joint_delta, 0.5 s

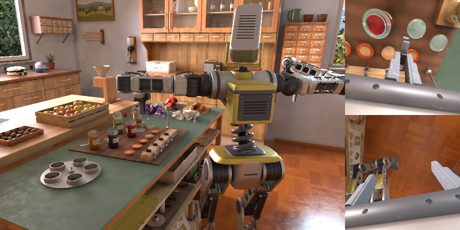R joints 8 87 11 128 -80 107 -140, 295 -360 228, 0 0 -100, 0 -100 0, 110. L joints 93 81 -94 100 90 -89 77, 394 443 146, 0 0 -100, 86 -51 0, 11. Torso joints 406. Base. Camera -1090 438 555, 95 -11 -28, -11 -99 1

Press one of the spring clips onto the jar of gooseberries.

R494498505501498500500500 L544456490216504461223490 T501 B500500500
